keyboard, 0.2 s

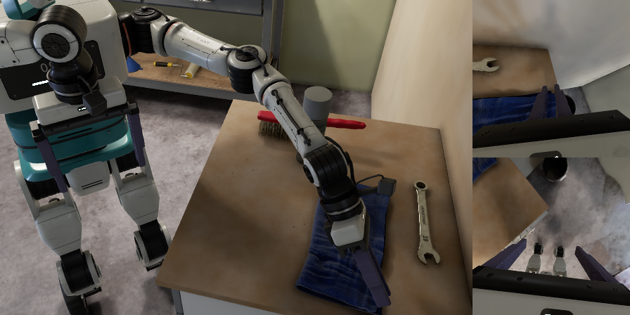R -237 517 521, 0 100 0, -89 0 -46, 128. L 263 685 376, 42 74 -52, -32 -42 -85, 18. Camera 1620, 0 68 73, 100 0 0

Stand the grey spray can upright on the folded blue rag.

L> a5 r26 w8 i3 e2 j1
